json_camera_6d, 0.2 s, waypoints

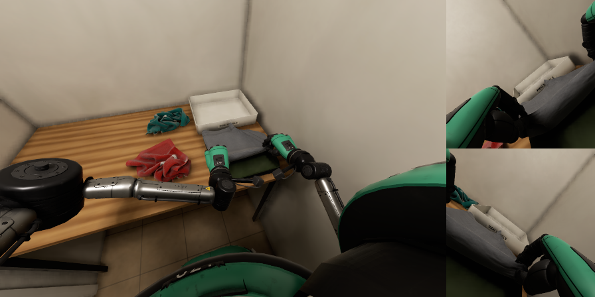R 182 -2 618, -19 16 97, -28 -95 10, 1, tips 12 43 122, 21 59 126, 3 60 127, -13 51 121, -27 52 109. L -10 36 581, -8 13 99, 11 99 -12, 0, tips 20 -46 122, 21 -60 127, 4 -51 123, -13 -48 121, -27 -51 109. Base. Head -17 46. Camera 562, 0 -66 -76
{"right": {"position": [0.182, -0.002, 0.618], "rotation": [-0.941, 0.252, -0.227, -0.281, -0.954, 0.102], "gripper": 0.001, "thumb": [0.012, 0.043, 0.122], "index": [0.021, 0.059, 0.126], "middle": [0.003, 0.060, 0.127], "ring": [-0.013, 0.051, 0.121], "little": [-0.027, 0.052, 0.109]}, "left": {"position": [-0.010, 0.036, 0.581], "rotation": [0.991, -0.096, 0.088, 0.106, 0.987, -0.117], "gripper": 0.000, "thumb": [0.020, -0.046, 0.122], "index": [0.021, -0.060, 0.127], "middle": [0.004, -0.051, 0.123], "ring": [-0.013, -0.048, 0.121], "little": [-0.027, -0.051, 0.109]}, "base": [0.000, 0.000, 0.000], "head": [-0.301, 0.799]}

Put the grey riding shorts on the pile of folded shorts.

{"right": {"position": [0.186, 0.016, 0.620], "rotation": [-0.941, 0.248, -0.232, -0.275, -0.957, 0.090], "gripper": 0.000, "thumb": [0.020, 0.077, 0.102], "index": [0.020, 0.034, 0.115], "middle": [0.005, 0.045, 0.119], "ring": [-0.013, 0.050, 0.121], "little": [-0.027, 0.052, 0.109]}, "left": {"position": [-0.008, 0.053, 0.582], "rotation": [0.991, -0.091, 0.095, 0.101, 0.989, -0.107], "gripper": 0.000, "thumb": [0.021, -0.077, 0.103], "index": [0.019, -0.031, 0.114], "middle": [0.005, -0.044, 0.119], "ring": [-0.013, -0.048, 0.121], "little": [-0.027, -0.051, 0.109]}, "base": [0.000, 0.000, 0.000], "head": [-0.299, 0.799]}
